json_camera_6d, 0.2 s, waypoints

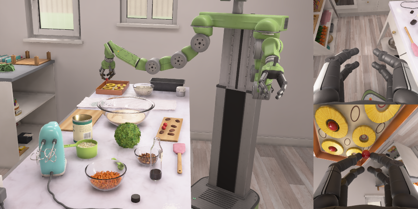R -353 -197 2295, -21 68 70, -93 8 -36, 16, tips 18 -15 146, 18 17 147, -18 11 145, -18 -11 145. L 494 -46 1396, -16 88 -45, -98 -8 18, 31, tips 18 24 147, 18 -23 147, -18 -24 147, -18 23 147. Base. Camera 1519, 3 -95 -30
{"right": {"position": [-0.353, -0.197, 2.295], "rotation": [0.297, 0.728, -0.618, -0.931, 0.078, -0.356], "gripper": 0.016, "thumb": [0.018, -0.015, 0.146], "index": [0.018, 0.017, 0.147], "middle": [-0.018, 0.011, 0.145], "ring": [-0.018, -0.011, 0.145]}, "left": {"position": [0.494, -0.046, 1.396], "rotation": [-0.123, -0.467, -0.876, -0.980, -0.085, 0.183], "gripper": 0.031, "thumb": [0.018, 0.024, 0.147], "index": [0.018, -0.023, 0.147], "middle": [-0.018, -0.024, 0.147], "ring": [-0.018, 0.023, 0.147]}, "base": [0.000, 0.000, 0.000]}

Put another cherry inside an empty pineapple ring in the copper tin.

{"right": {"position": [-0.351, -0.176, 2.303], "rotation": [0.290, 0.733, -0.615, -0.934, 0.077, -0.349], "gripper": 0.001, "thumb": [0.018, -0.011, 0.145], "index": [0.018, 0.011, 0.145], "middle": [-0.018, 0.011, 0.144], "ring": [-0.018, -0.011, 0.144]}, "left": {"position": [0.494, -0.046, 1.396], "rotation": [-0.122, -0.467, -0.876, -0.980, -0.085, 0.182], "gripper": 0.031, "thumb": [0.018, 0.024, 0.147], "index": [0.018, -0.023, 0.147], "middle": [-0.018, -0.024, 0.147], "ring": [-0.018, 0.024, 0.147]}, "base": [0.000, 0.000, 0.000]}
